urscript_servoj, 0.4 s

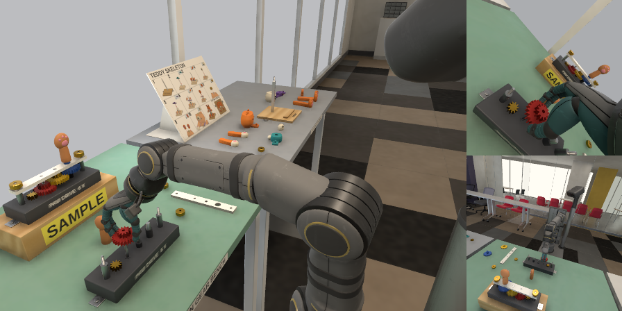R joints 62 -16 54 107 22 47 -15, 473 20 97, -1 0 -100, 100 0 -1, 44, tips 13 10 104, 20 66 106, 5 67 105. Torso joints 315. Base. Camera 39 429 548, 37 -82 -44, -91 -41 0
servoj([1.0907, -0.2758, 0.9468, 1.8700, 0.3824, 0.8154, -0.2656])
rq_move(117)
set_thumb([0.013, 0.010, 0.104])
set_index([0.020, 0.066, 0.106])
set_middle([0.005, 0.067, 0.105])
set_torso([0.315])
set_base([0.000, 0.000, 0.0000])

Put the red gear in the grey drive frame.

servoj([1.0788, -0.2765, 0.9401, 1.9055, 0.4065, 0.7777, -0.2632])
rq_move(163)
set_thumb([0.015, 0.027, 0.101])
set_index([0.019, 0.057, 0.105])
set_middle([0.005, 0.058, 0.103])
